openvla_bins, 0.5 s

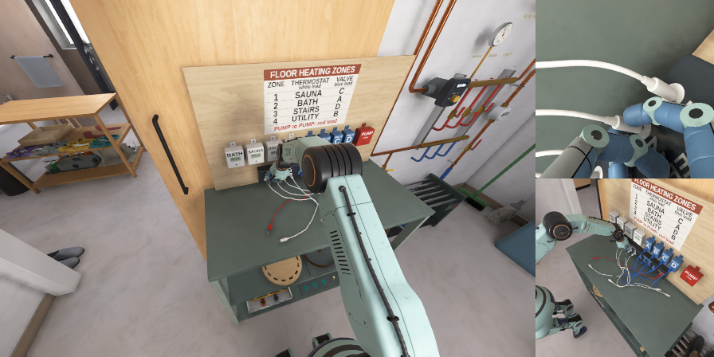R 43 12 942, -14 46 88, -35 -85 40, 18, tips 0 28 102, 12 1 132, -11 -2 132. Base. Camera 685, 0 -75 -66

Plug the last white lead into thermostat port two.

128 128 128 128 128 128 81 128 128 128 139 134 135 113 142 136 128 128 128
